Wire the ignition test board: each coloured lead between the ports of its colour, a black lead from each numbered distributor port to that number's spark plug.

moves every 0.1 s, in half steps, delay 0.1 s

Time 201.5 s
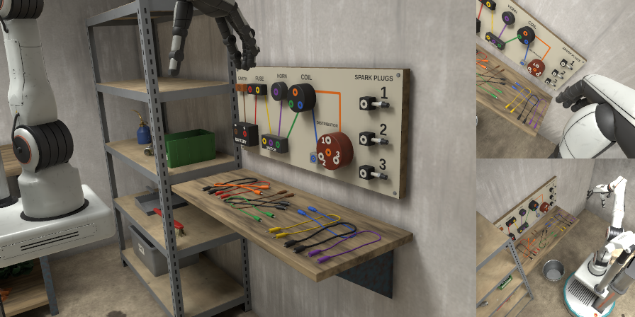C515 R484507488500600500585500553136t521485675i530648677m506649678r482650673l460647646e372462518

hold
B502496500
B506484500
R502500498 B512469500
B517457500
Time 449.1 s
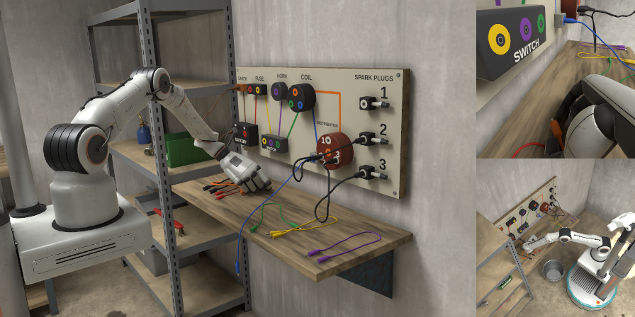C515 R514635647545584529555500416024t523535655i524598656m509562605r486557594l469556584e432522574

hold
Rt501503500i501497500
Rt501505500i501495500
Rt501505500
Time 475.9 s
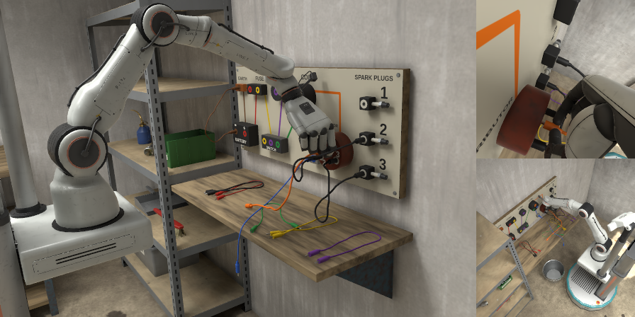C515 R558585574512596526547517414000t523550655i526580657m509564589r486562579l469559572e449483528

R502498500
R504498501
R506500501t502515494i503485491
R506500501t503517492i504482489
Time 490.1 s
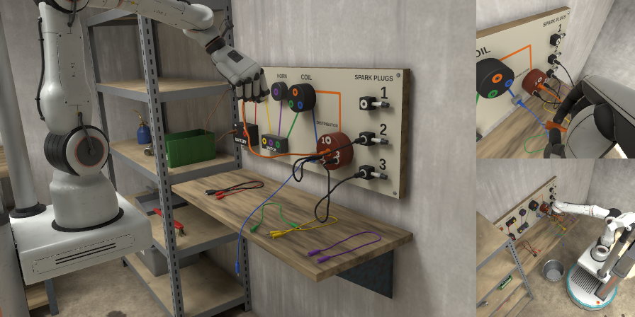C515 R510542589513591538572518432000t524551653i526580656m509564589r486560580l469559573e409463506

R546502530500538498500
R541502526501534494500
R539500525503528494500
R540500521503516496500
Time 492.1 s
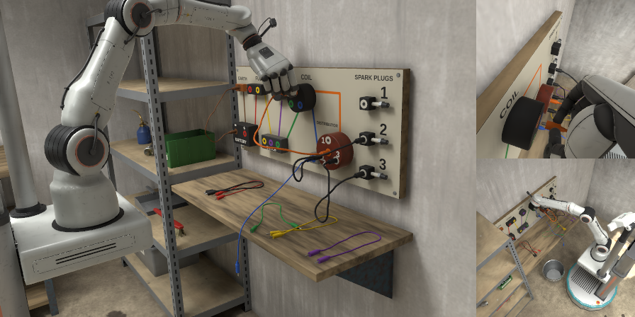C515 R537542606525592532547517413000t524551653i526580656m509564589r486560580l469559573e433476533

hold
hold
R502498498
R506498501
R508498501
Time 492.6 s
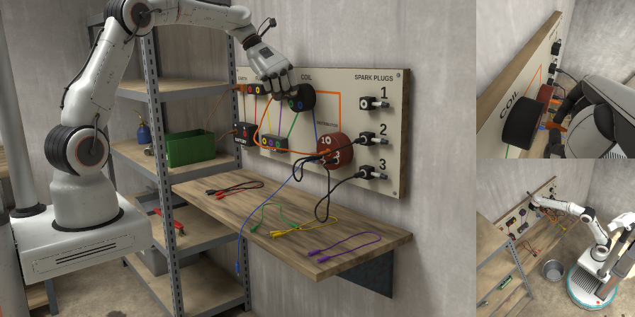C515 R537542606525591532547517413000t524551653i526580656m509564589r486560580l469559573e433476533

R506498501
R504498499
R502500498
R502500500t505524488
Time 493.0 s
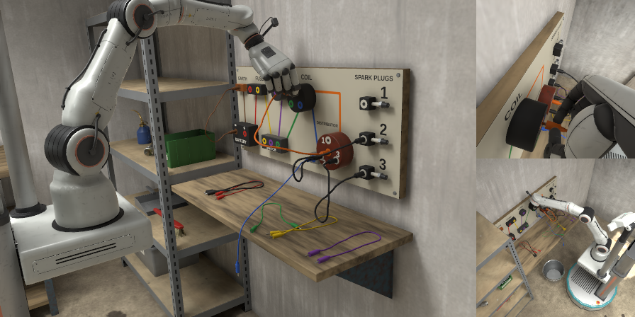C515 R539542607525591532547517413000t524551653i526580656m509564589r486560580l469559573e434478534

R504500501
R506500501
R506500501
hold
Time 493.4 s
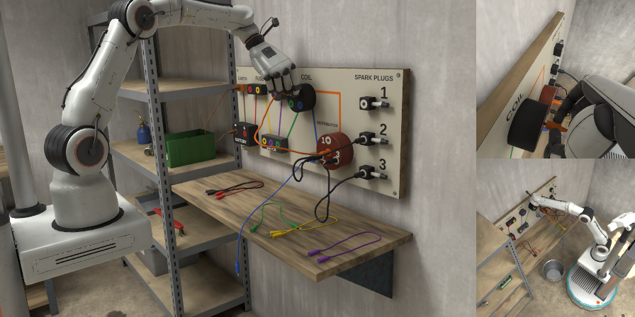C515 R539542608525591532547517413000t524551653i526580656m509564589r486560580l469559573e435478535

hold
R504498501500502500500
R504498501500504502500
R506500501
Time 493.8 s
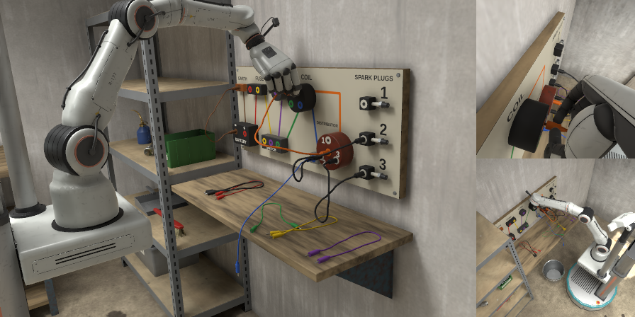C515 R539542608526591532546517413000t524551653i526580656m509564589r486560580l469559573e435479535

R508500503500502500500
R510500503
R511500506
R512500504
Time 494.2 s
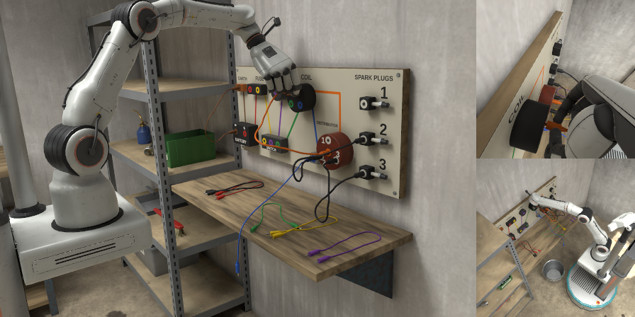C515 R540542608526591531544518412000t524551653i526580656m509564589r486560580l469559573e436480536

R512498504
R513498506
R515498506498500500500t505523488
hold
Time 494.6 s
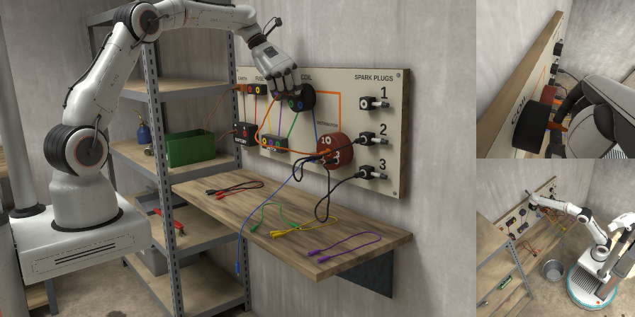C515 R541542609526591531544518412000t522552653i526580656m509564589r486560580l469559573e437481537

hold
hold
R508500501t504512495i503487494
R504500501t501500500i500499500
R502500498t500499500i500501500
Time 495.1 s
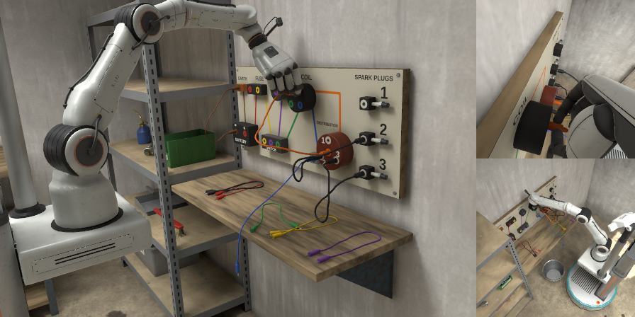C515 R541542609526591531543518411000t520552653i526580656m509564589r486560580l469559573e437481538

R498500498t500498500i499501500
R497502496t501498500i500501500
Rt501498500i500502500
Rt503492502i499509500m500499506r500500504l501498503
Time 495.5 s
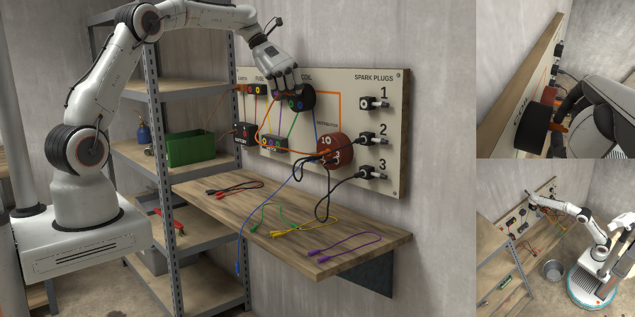C515 R542542609526592531544517412003t520549653i526582656m509564589r486560580l469559573e437481537

R497498496t503491502i498511500m500498510r500498505l501496505
R486486486t503494501i498507500m500497511r500497510l501497508
R473472476500498500500t502499500i500501500m500500508l500499505
R458466464502492500500t501502500m500500506r500500505l500500503
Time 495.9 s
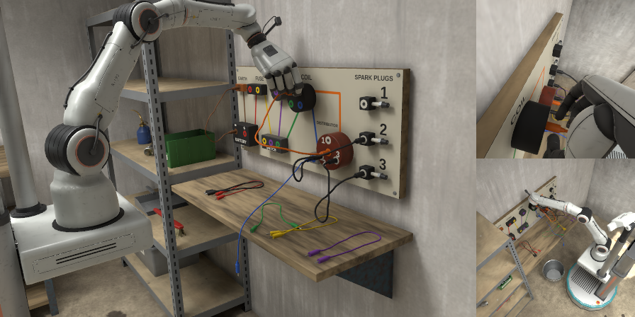C515 R540540608526592530544517412015t523541655i524592656m509561600r486558587l470555579e436480537

R449470459502482500500i500499500r500500503l501500502
R446478454500472498500r500500503l501500502
R443488456500466500500m499500501r500500503l501500503
R443496456502464500500r500500502
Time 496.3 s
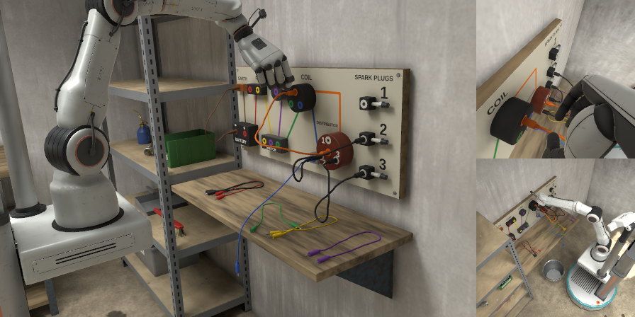C515 R529535600521591535558517420012t524542655i524591656m509561604r486557592l470556582e425470524

R443498458502462500500l500500502
R443498458502462500500
R443498456502462500500
R443498458502462500500m500501501
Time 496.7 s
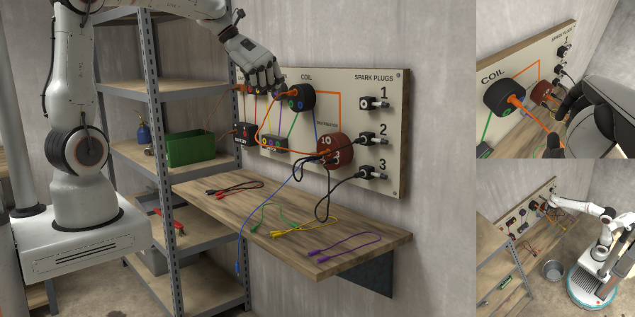C515 R516535592511590541578518440012t524543655i525591656m508561605r486558593l470556584e410463507

R445500462502462498500
R447504471500462498500
R450510481500462500500
R456518498502462500500
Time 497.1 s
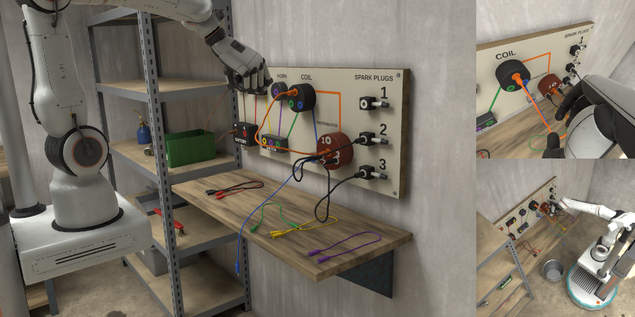C515 R502536585498590544593517469013t524543655i524592657m509562605r486558593l469556584e395463492

R462524515502460500500
R466530530502460500500
R471532538502462500500
R472536545504462501500
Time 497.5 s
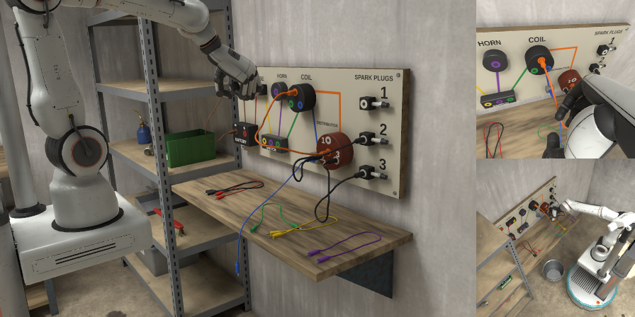C515 R495541590487590542598517494013t524543655i524592657m509562605r486558593l469556584e393463490

R472538547504464501500
R474536545504466501500
R474534543504466501500
R474532543504466501500
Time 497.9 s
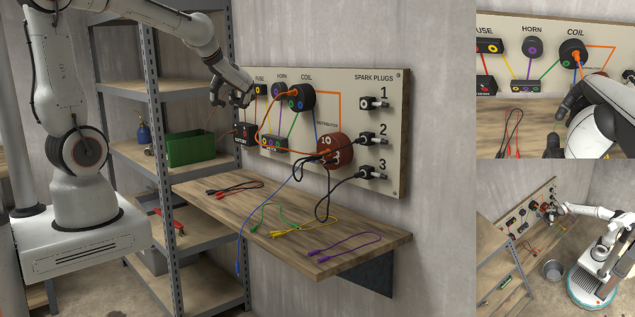C515 R489549600476589538596517521013t524543655i524592657m509562605r486558593l469556584e398462494

R476532543504468499500
R476532541504468499500
R477530539504470501500
R474532541504470501500
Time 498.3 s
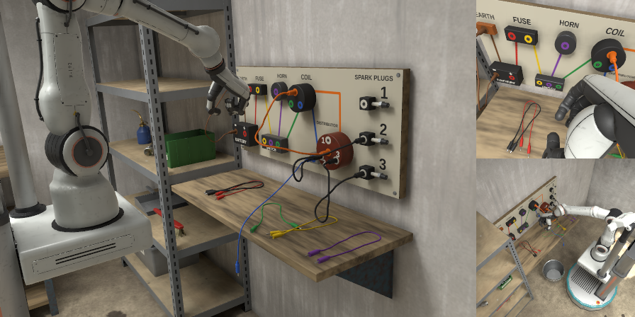C515 R483556609468589532588515544013t524543655i524592657m509562605r486558593l469556584e403462499

R474532541504468501500
R474532543504468501500
R472534547504466501500
R469536550504464501500
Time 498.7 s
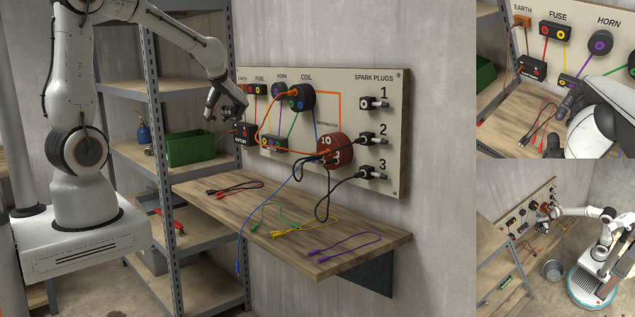C515 R477563618462589525575514564013t524543655i524592657m509562605r486558593l469556584e411463506

R469538550504462501500
R469538550504462501500
R469538550504462501500
R469540550504462501500
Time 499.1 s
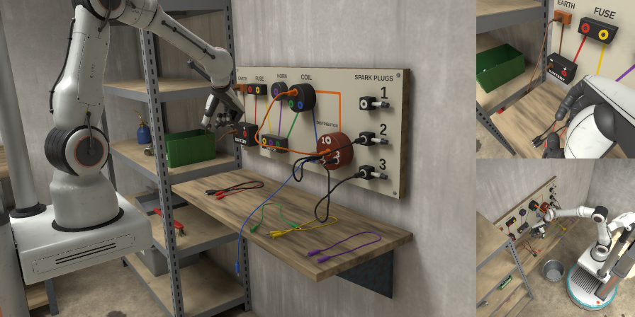C515 R471571629457589514554513583013t524543655i524592657m509562605r486558593l469556584e420467517

R470542546504462501500
R474548541504462501500
R479554534504462501500
R485558522502462500500
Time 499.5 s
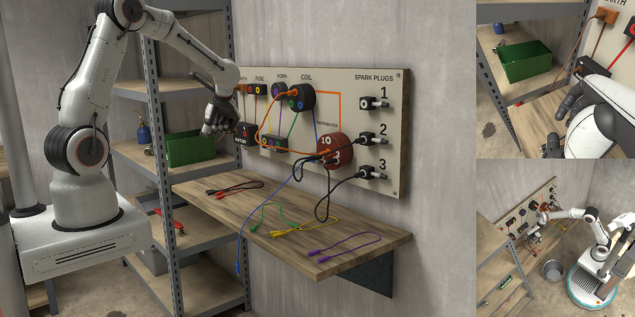C515 R465580638455589503528511595013t524543655i524592657m509562605r486558593l469556584e429473529

R488564513502462500500
R493570505504462501500
R496570501504464501500
R498570502502462500500
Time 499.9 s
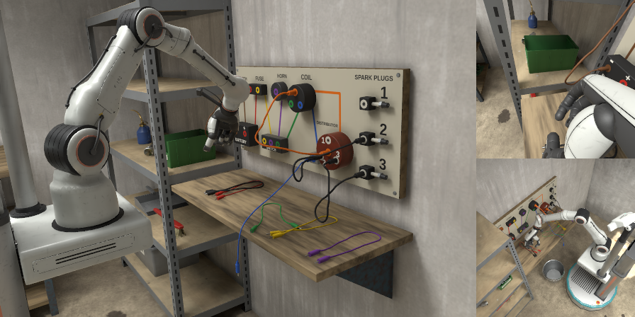C515 R463594640457590491499510600013t524543655i524592657m509562605r486558593l469556584e438483540

R498570502502462500500
R498572500502462500500
R500570500504462501500
R504566503504462499500
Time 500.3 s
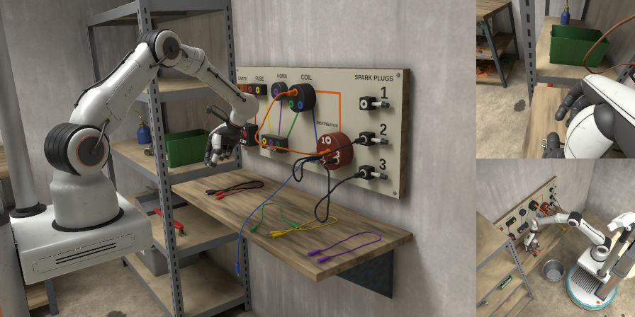C515 R463610640461590480470509595013t524543655i524592657m509562605r486558593l469556584e446497551

R507564507502464498500
R513556510502468498500
R519548511502474500500
R519536511500486500500
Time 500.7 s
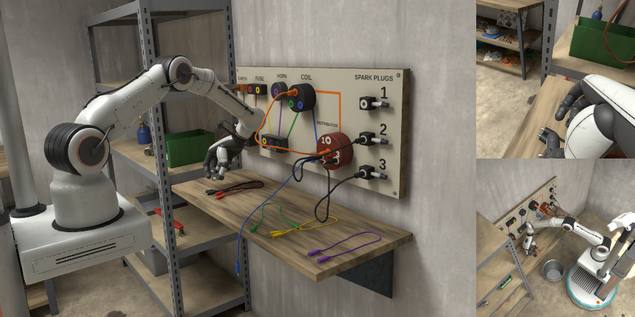C515 R466623642468591472446507584013t524543655i524592657m509562605r486558593l469556584e451514560

R517530508500496500500
R510516503
hold
hold
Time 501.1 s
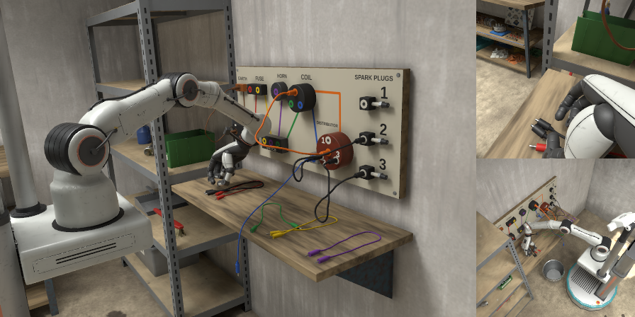C515 R470628644469590470443507582013t524543655i524592657m509562605r486558593l469556584e454527563

R498498498
hold
R496500497
R483502494504508501500i500499500
R465502489506516501500
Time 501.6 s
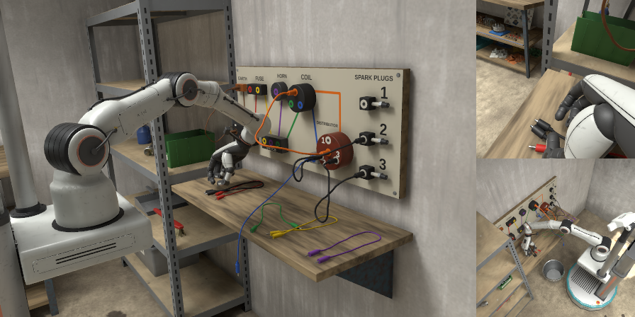C515 R469629645469591471444507582013t524543655i524592657m509562605r486558593l469556584e454526563

R455502486508520503500
R451504487508520503500
R452508485506516503500
R455510486506512501500
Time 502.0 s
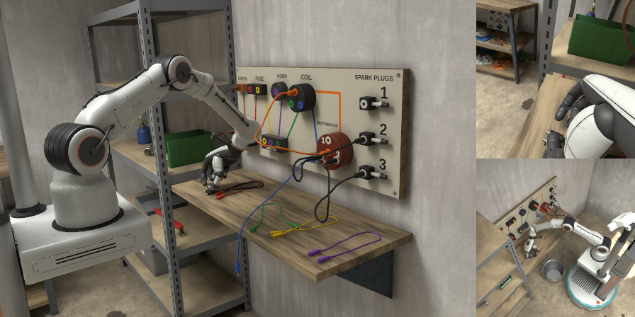C515 R459630643464591480456502590013t524543655i524591657m509562605r486558593l469556584e451514560

R465512487
R477510491
R489506494
R495502495
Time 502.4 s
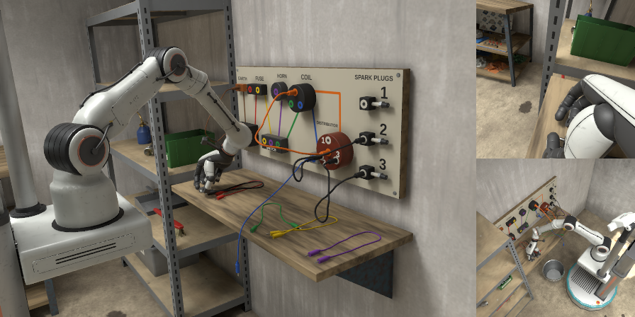C515 R453632641463591483459500591013t524543655i525591657m509562605r486558593l470556584e448508559

hold
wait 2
R500504498
R500508498
R498512498500500502500
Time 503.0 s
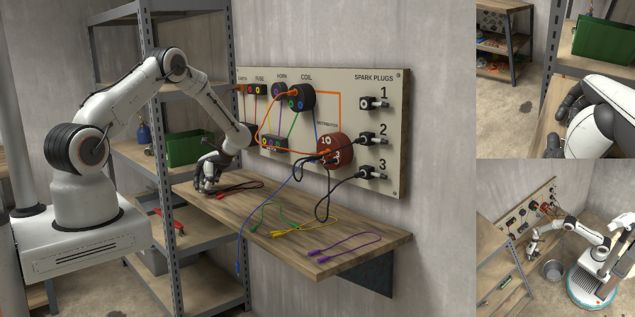C515 R453633641463591483459500591013t524543655i525591657m509562605r486558593l469556584e448509559

R498510498
R501510496
R501508496
R498510498
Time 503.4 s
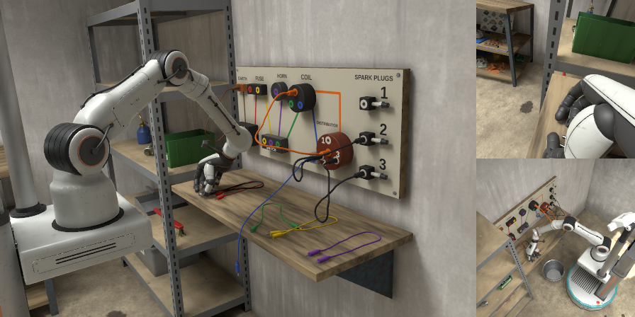C515 R453635641462591483459500591013t524543655i525591657m509562605r486558593l469556584e449511560

R498498498
hold
hold
hold
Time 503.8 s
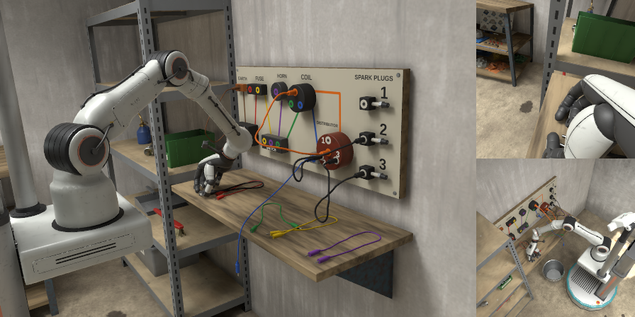C515 R453636641462591483459500591013t524543655i525591657m509562605r486558593l470556584e449511560

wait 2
R504498499
R510496501
R519496507
R527498510
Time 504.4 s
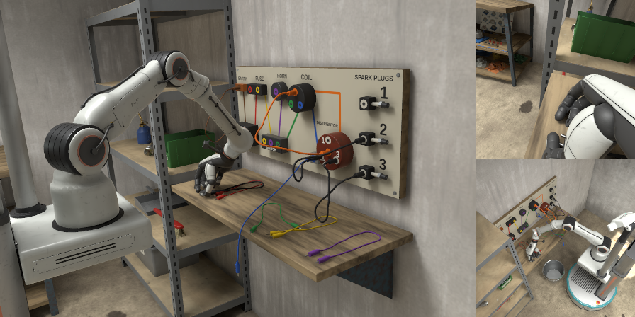C515 R454635642462591483459500591013t524543655i525591657m509562605r486558593l469556584e449511560

R533498512
R533498510
R527498510
R519500507
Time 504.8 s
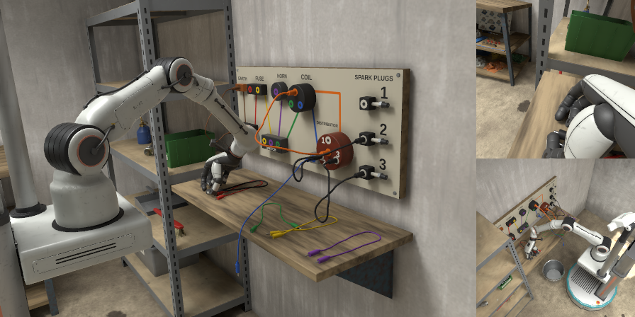C515 R460635644462591483459500591013t524543655i525591657m509562605r486558593l469556584e452516560

R510500501
hold
hold
hold
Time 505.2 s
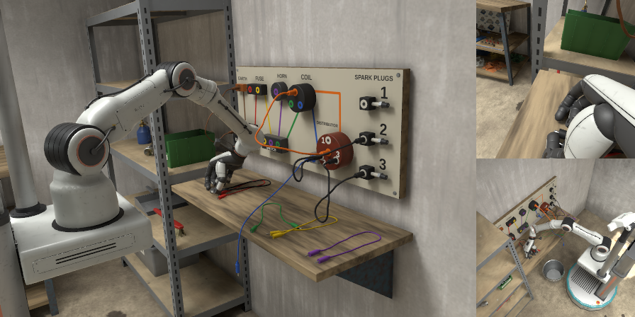C515 R463635646462591483459500591012t524543655i525591657m509562605r486558593l469556584e453519561

Rt500505500i500495500
hold
Ri501495500
Rt500503500i501494500
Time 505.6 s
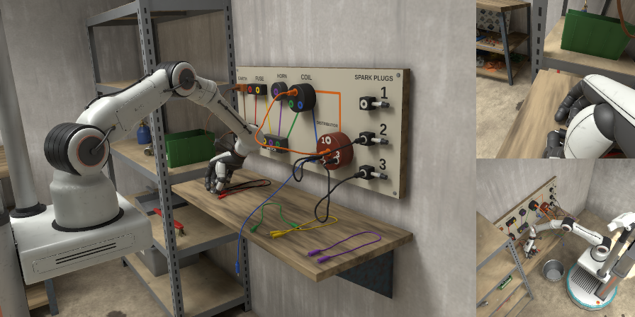C515 R463635646462591483459500591008t525546655i525588657m509562605r486558593l469556584e453519561

hold
Rt500502500i501494500
Rt500503500i501494500
Rt499503500i500494500
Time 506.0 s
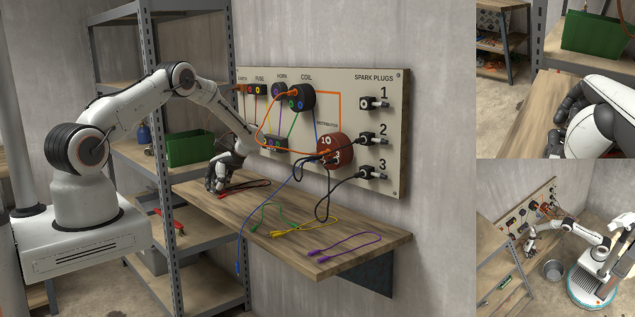C515 R463635646462591483459500591002t525549655i526583657m509562605r486558593l469556584e453519561

Rt500504499i500494499
Rt500505499i500495499
hold
R498500498t500504500
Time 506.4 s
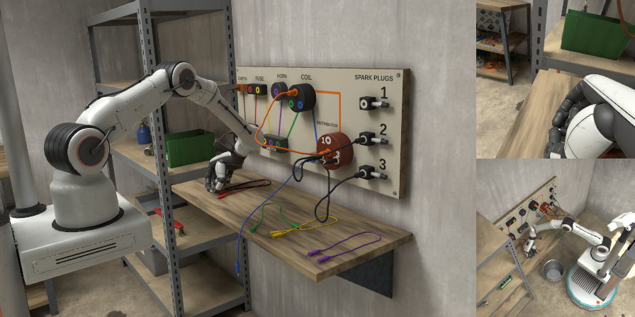C515 R463635646462591483459500591000t525553655i526576657m509562605r486558593l469556584e453519561

Rt499504500
Rt500502498i501497498
R499502496t501508495i502490494m500500496r500500497l501500497
Rt502514492i503484490r500500496l501501496
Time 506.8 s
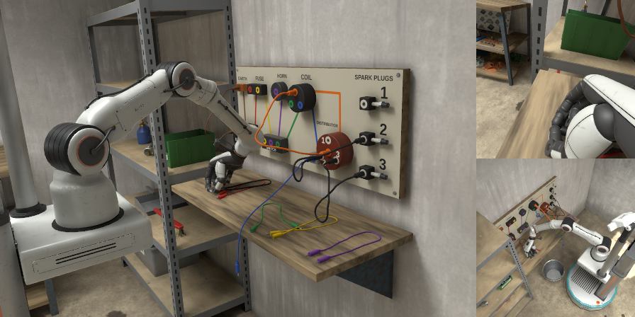C515 R463635646462591483459500591000t525556655i527575657m509562605r486558593l469556584e453519561

R498500498t502517491i503483490m500500495r500500496
Rt503518490i504482489m500500495r500500496l501501496
Rt503521488i504480486r500500496l501501497
Rt504524486i505478484m500500496r500500496l501501497
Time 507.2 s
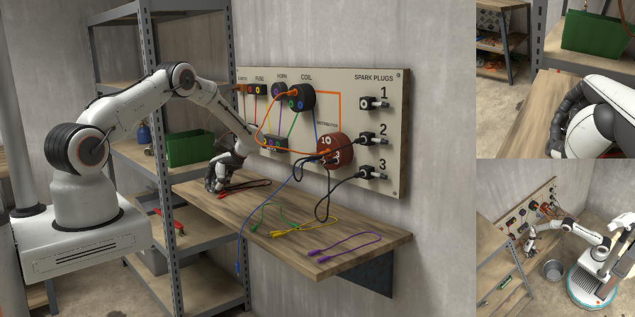C515 R463636646462591483459500591000t525557654i527572656m509562600r486558589l470557580e453519561

Rt503518491i504484490m500500496r500501496l500501497
Rm500500496r499501496l500501497
Rt503521489i504482488m500500496r499501496l500501497
Rt504522488i505480486m500500496r499501497l500501497
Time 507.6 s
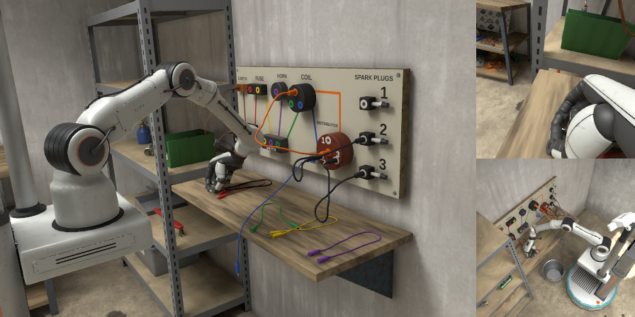C515 R463636646462591483459500591000t524558653i527572656m509562595r486558584l470558576e453519561

Rm500501497r500502497l500501498
Rm500501497r500502498
Ri505481486m500501499r500502499
Rt504517490i504485489m500501496r500501497l499501497
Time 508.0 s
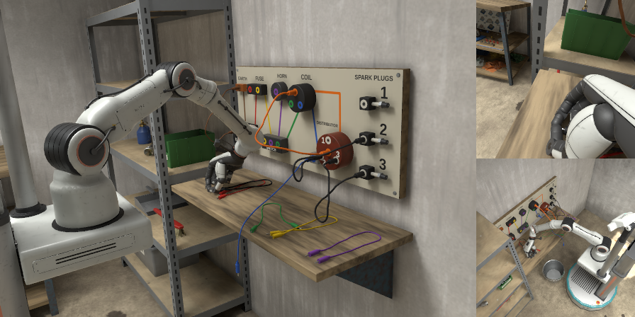C515 R463636646462591483459500591000t524558653i527572656m509563590r486560580l469559573e453519561

Rt503513492i503488491m500501496r500501497
Rt502509495i502492494r500501497
Rt502504497i502496497m500501496r500501497l500501498
Rt501499499i501501499r499501497l500501498
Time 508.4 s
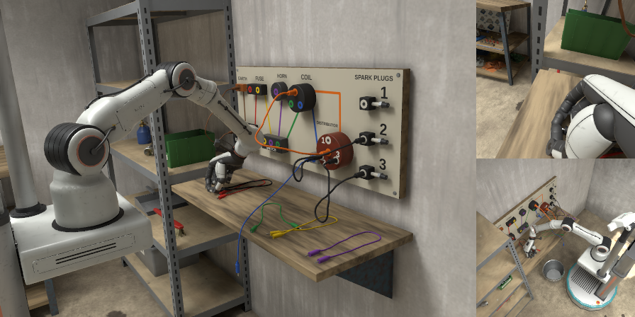C515 R463636646462591483459500591000t524558653i527573656m509564586r486561577l468560570e453519561

Rt500496500i500504500m500500499r499500499l500500499
Rt499485503i498515502m500498507r500498505l501499502
Rt499476502i497527502m500499513r501496512l502497510
Rt499477501i496527501m500498516r501497516l502495512
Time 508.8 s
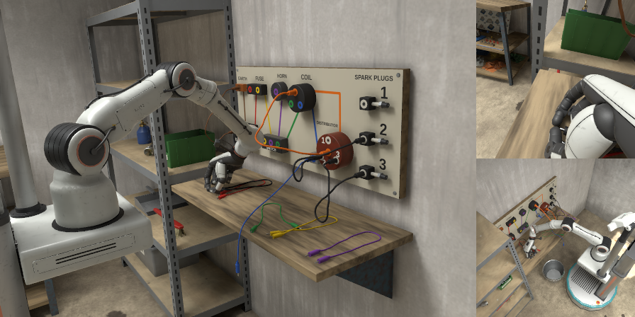C515 R463636646462591483459500591003t524549654i527582657m509563588r486560578l468560570e453519561

Rt499485499i497517499r500498512
Rt500492500i498508499m500500508l501499504
Rt500497501i499502500m500500506r499500503l501500502
Rt500500501i499500500l501500502
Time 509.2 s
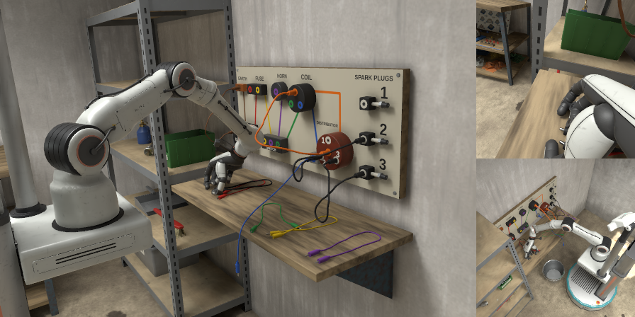C515 R463636646462591483459500591033t523529654i523604656m509562602r486557592l469556581e453519561

Ri499499500l500500503
Rt500502500i499498500l500500502
Rt500502500i500498500
Rt500502500i500497500l501499501
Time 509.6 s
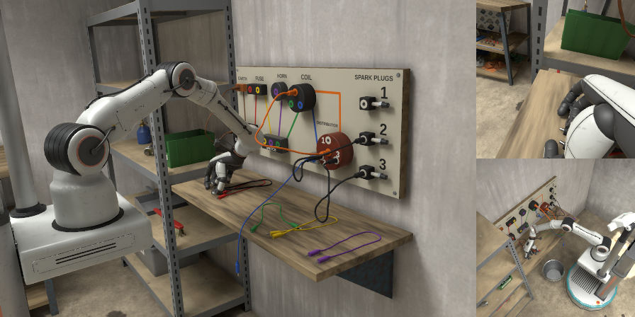C515 R463636646462591483459500591031t523530655i523603656m509562606r486557594l469556584e453519561

Rt500502500
Rt500502500i500498500
R499488496
R499468496i499499501
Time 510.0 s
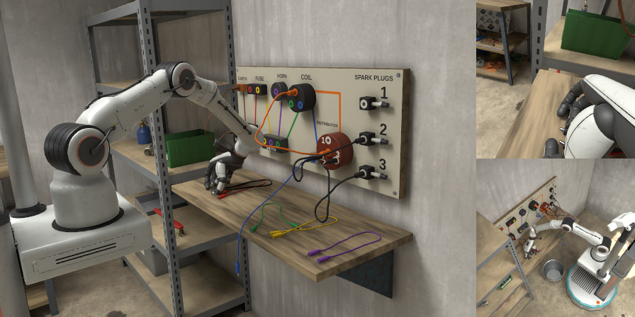C515 R463636646462591483459500591028t524532654i523601656m509562606r486557594l470555585e453519561

R503454492500508500500i500500501
R510456483500520500500t500499500i500501500
R513466478500528500500
R513474478500534500500
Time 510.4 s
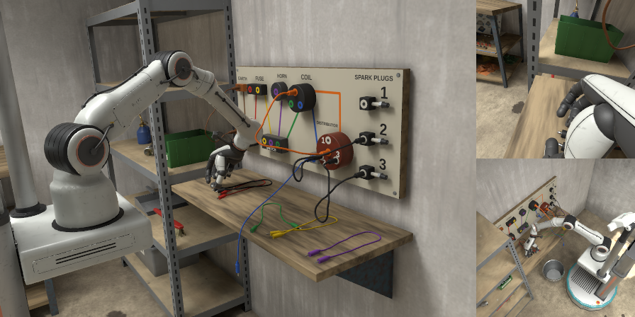C515 R464627644460591487468500595028t523533654i523601656m509562606r486557594l470555585e452511557

R511480481500536500500
R508484483500538500500
R508486485500538500500
R506488485500538498500
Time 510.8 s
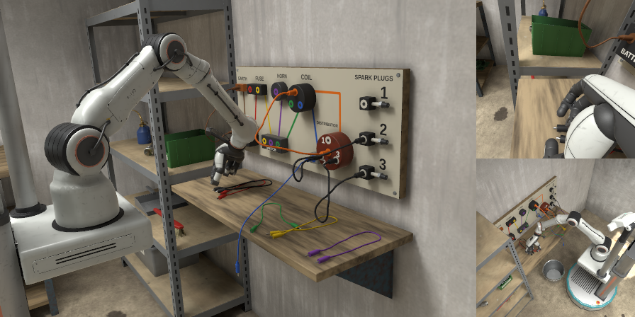C515 R467623641458591498496500600028t523532655i523601656m509562606r486557594l470555585e449500550

R504494486500536498500
R499498490500536498500
R499504492500536500500
R497510494500534500500
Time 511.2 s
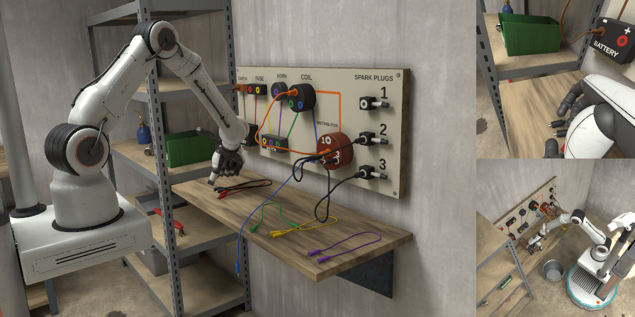C515 R468622640459591510524500597028t523532655i523601656m509562606r486557594l470555585e445491545

R499516494500528498500
R497516496500524498500
R497520496500518498500
R496530497500510498500
